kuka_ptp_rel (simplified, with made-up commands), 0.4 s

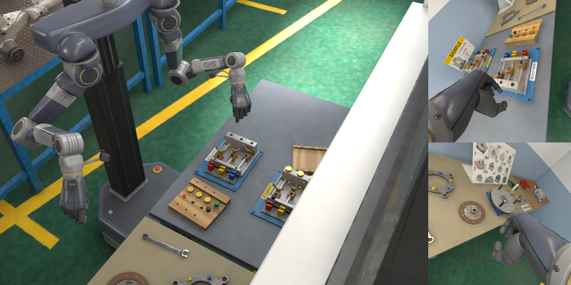R joints 107 53 -78 111 34 -83 39, 355 -520 222, 0 0 -100, 67 -75 0, 10, tips 18 29 106, 18 65 108, 6 43 74, -10 40 66, -21 39 59. L joints 61 12 -45 106 39 -92 -47, 420 224 128, -2 -2 -100, -74 67 1, 11, tips 15 -28 124, 15 -65 125, 6 -44 74, -10 -40 66, -22 -39 59. Torso joints 620. Base. Camera 1178 -912 1358, -43 56 -71, 80 60 -2

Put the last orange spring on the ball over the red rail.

R: PTP_REL {A1 0.02, A2 0.00, A3 -0.01, A4 0.11, A5 -0.03, A6 -0.07, A7 0.05}
R: GRIP(10.4)
L: PTP_REL {A1 -11.30, A2 -1.99, A3 -5.56, A4 2.26, A5 -8.33, A6 6.91, A7 13.53}
L: GRIP(11.4)
